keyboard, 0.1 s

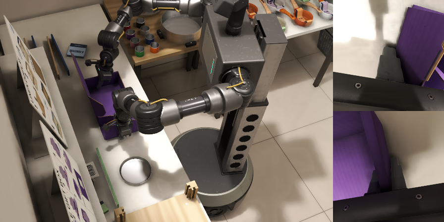R -242 1655 1433, -30 95 -11, -36 -1 93, 10. L -107 1656 1123, -6 100 0, -37 -2 93, 0. Base. Camera 1675, 5 79 61, 100 -6 0

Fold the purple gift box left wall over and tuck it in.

R> x1 L> a1 r8 w2 i2 j3
